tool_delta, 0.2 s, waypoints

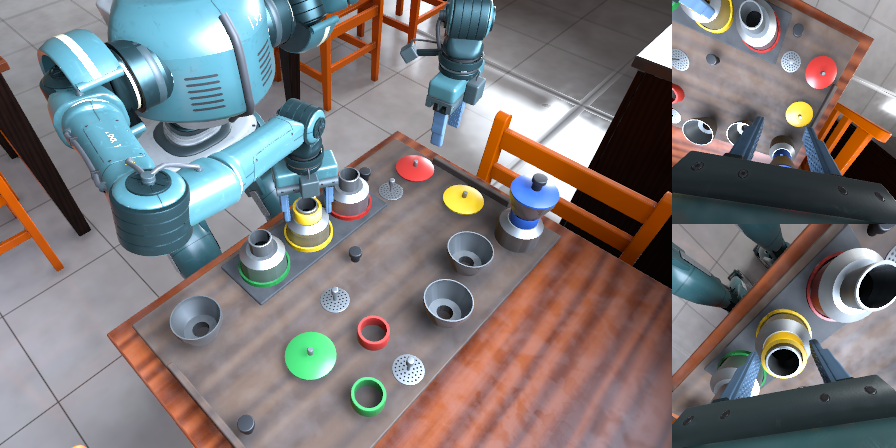R -55 702 643, 0 100 1, 96 0 27, 69. L 197 567 715, 0 100 0, 59 0 81, 55. Base. Camera 793, 0 76 65, 100 0 0

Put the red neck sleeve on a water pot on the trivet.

R500500499500500500500 L498490504500499501517 B500500500
